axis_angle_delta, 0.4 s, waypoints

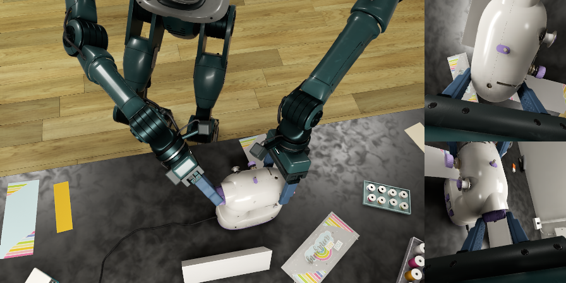R 561 284 161, 30 76 -58, 59 33 74, 41. L 492 410 147, 34 0 -94, -80 -52 -29, 80. Camera 836 327 897, -48 -10 -87, -26 96 4

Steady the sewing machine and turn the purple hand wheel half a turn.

right position: 0.1 -0.2 -0.2; rotation: 0.50 -0.87 -0.03 19.4; gripper: 3.1
left position: 0.0 0.1 0.0; rotation: -0.41 -0.17 0.90 0.2; gripper: 7.1
